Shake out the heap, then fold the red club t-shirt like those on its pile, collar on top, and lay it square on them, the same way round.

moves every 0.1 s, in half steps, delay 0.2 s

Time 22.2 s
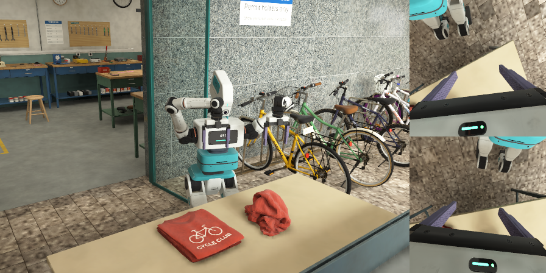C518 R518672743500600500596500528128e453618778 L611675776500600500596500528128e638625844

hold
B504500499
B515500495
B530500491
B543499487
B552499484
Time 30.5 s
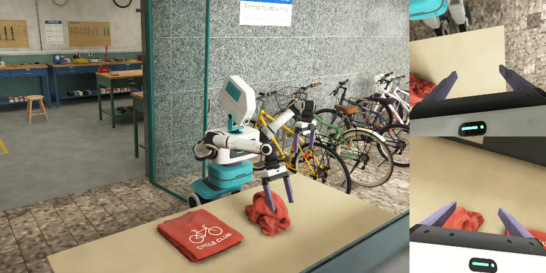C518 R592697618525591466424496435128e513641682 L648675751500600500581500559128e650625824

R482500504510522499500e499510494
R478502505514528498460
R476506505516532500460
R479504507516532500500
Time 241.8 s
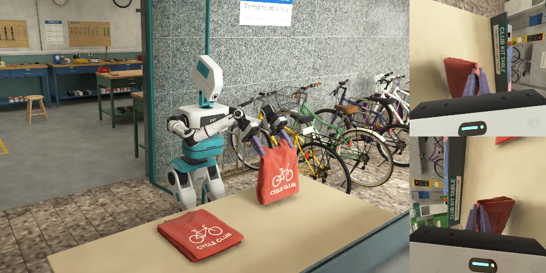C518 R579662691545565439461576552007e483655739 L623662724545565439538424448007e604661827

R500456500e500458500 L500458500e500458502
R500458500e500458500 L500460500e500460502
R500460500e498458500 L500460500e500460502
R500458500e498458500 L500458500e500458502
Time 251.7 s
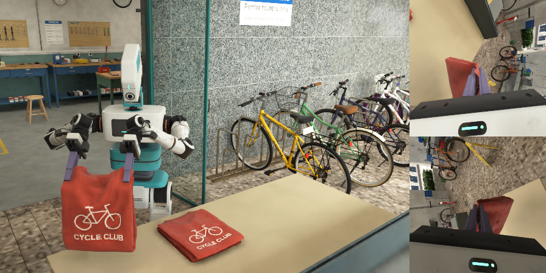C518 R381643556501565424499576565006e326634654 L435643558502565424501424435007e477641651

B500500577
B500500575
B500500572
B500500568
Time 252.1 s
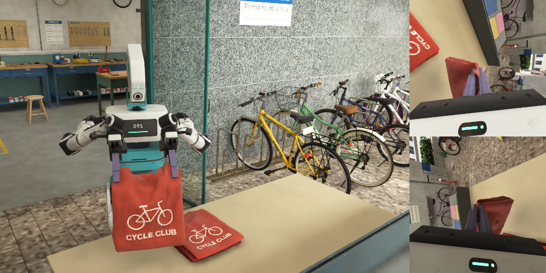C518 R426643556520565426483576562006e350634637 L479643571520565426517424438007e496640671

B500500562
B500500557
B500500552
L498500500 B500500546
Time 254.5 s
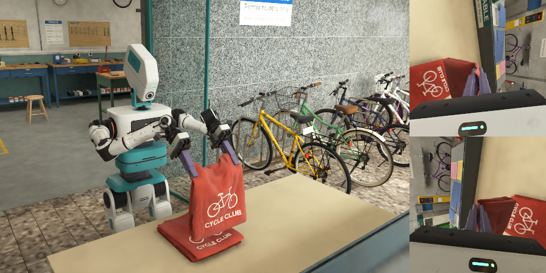C518 R494645575546565439461576552006e396635624 L536645609546565439539424448007e516641713

R508536483 L499536496
R506538487500500500500 L499538496500500502500
R503540490 L498540498
R500540498 L498538500500500500500
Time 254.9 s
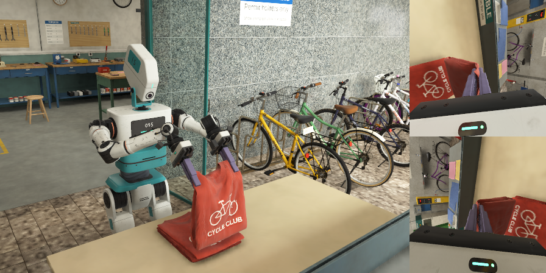C518 R496653570545565439461576552006e397637624 L536653608545565439539424448007e516645713

R495534505 L498534502
R486530516 L495530507498500500500
R479528525498500498500 L491528509
R477528527 L491528511498500498500
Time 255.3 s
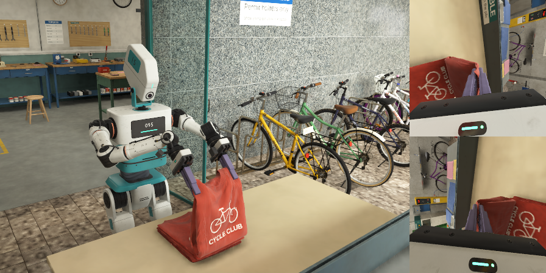C518 R495661570545565439461576552006e396642624 L536661608545565439539424447007e516650715

R479526527498500500500 L490528514
R481526527498500500500 L486528516498498498500
R481528525498500498500 L484528518498498498500
R479526523498500498500 L485528520498500498500
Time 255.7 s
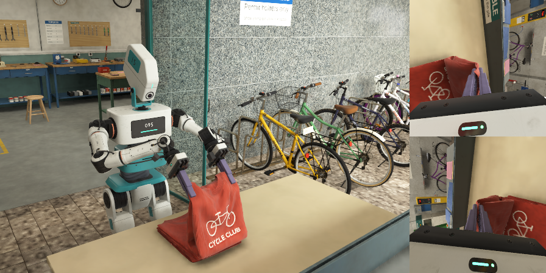C518 R491667576546564438462577551006e389648622 L533667611546564438538423449007e517656719

R479526525498500498500 L483528523498500498500
R481526525498500498500 L483528523496500499500
R481526523496500499500 L485528520
R483528524 L483528521498500498500
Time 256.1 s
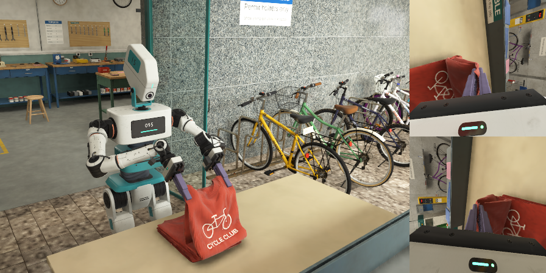C518 R486673582547561437464579549006e384654622 L530674615547561437536421451007e518662723

R481528525498500498500 L483526523
R481526523496500499500 L483528523496500499500
R483526523496500499500 L483526523
R486522518 L486520518498498498500
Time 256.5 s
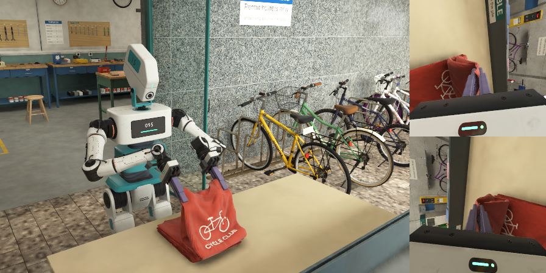C518 R482679587548559435465581548006e379658622 L526679620548559435535420452007e519667728

R490514514 L491514511
R495508505500498500500e492496497 L497508505
hold
L500498500498500500500
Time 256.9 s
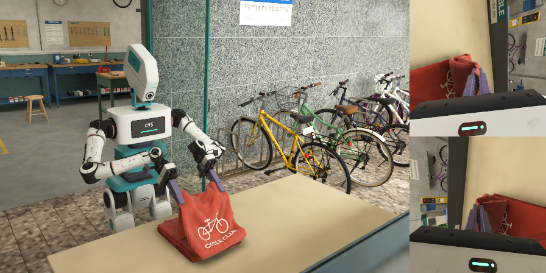C518 R479683591548558434465582546006e375662623 L523684623549558435535418454007e519671732

hold
hold
L500500500
hold
R500500502498500500500
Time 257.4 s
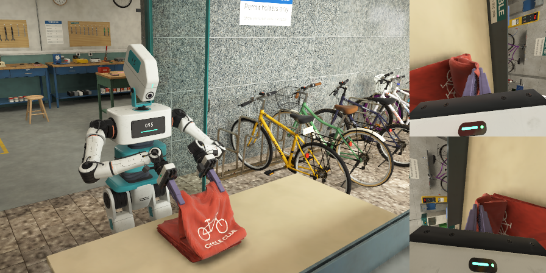C518 R479683591549558435465582546006e374661622 L523684623549557434534418454007e519671732

L500500502
hold
R498500500500500500500
L500500500
R500500500
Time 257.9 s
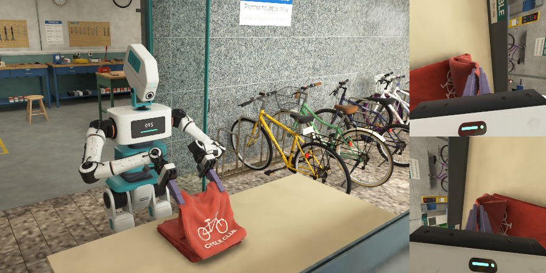C518 R479683591549557434466582546006e374661622 L523684624549557434534418454007e519671732

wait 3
R495506507 L495506505
R489514512498500498500 L489514512498500498500
R486522518495500497500 L486522518
R485524522 L483526521496500499500
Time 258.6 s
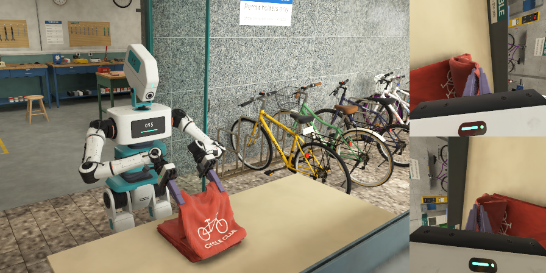C518 R479684591549557434466582546006e374662623 L523684624549557434535418454007e519672733

R481528523496500499500 L483528523495500497500
R481528521496500499500 L483530523497500496500
R483530523495500497500 L481530523498500498500
R483530523 L481528521496500499500
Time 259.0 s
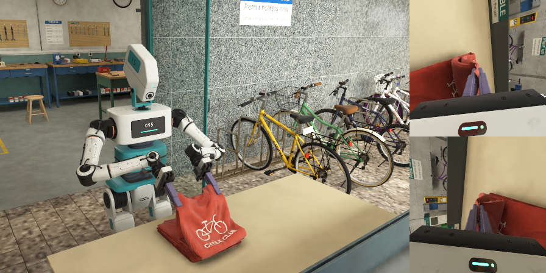C518 R475689596550555433467584544006e370666624 L519690628550554433532416456007e519676737

R483530521495500497500 L483528521495500497500
R483530521 L483530523495500497500
R483530523495500497500 L485530520495500497500
R483530521495500497500 L485530520495500497500
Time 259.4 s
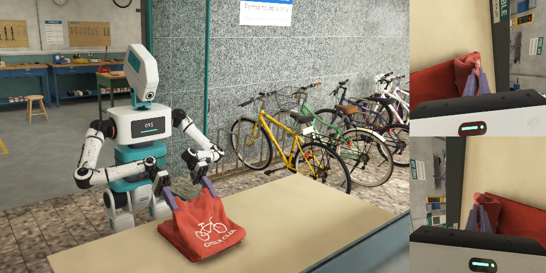C518 R472696601551551431469586541006e366670626 L515696633551552431530414458007e518681742

R485530520495500497500 L485530520495500497500
R485530520495500497500 L483530521495500497500
R483530521494500497500 L485530520495498497500e495512521
R483530521494500497500 L485530520494498497500
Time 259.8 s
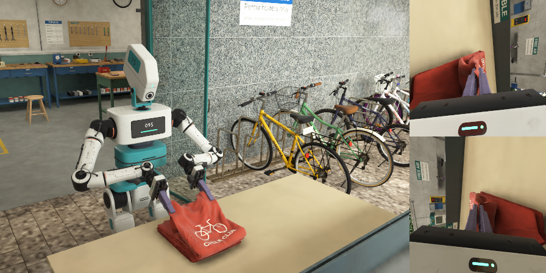C518 R468702605552548430472587539006e362675628 L512702637552548430528412461007e516685748

R483532521495500497500 L483530521
R483532521495500497500 L483530521495500497500
R485530520495500497500 L485528520495500497500
R485528522495500497500 L485530520494500497500
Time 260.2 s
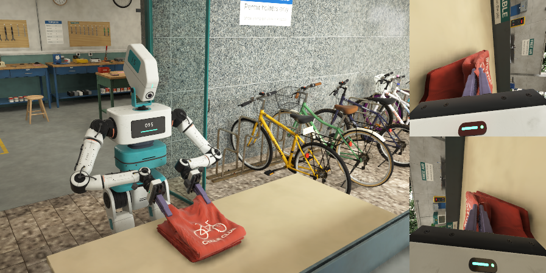C518 R464710610554544428474590536006e358679632 L508710642554544428526410464007e514688753

R483530523494500497500 L483530521494500497500
R483528521494500497500 L483528521495500497500
R486522516 L488522516497500496500
R491516511498500498500e494504503 L491516511498500498500
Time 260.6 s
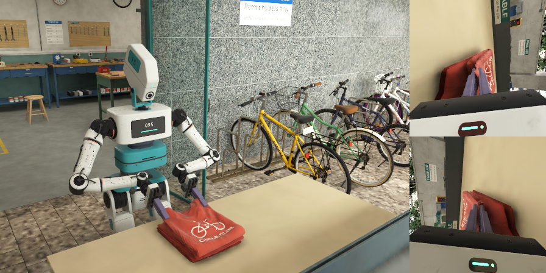C518 R460716615555540426477592532006e355683635 L504716647555540426524408468007e512692758

hold
L498502500
R500500500
L500500500
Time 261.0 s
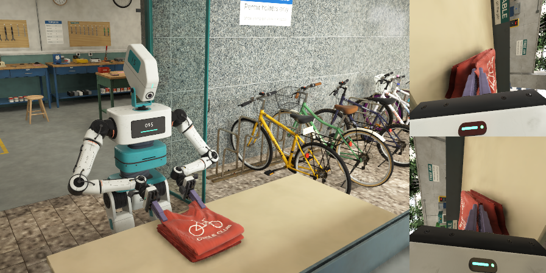C518 R458720617555537425478593530006e353685637 L502720650555538426522407469007e510693760

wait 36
R500498498500500500532 L502500498498500500531
R501498496 L503498495
R503498495 L503498495500500500500
R504498497
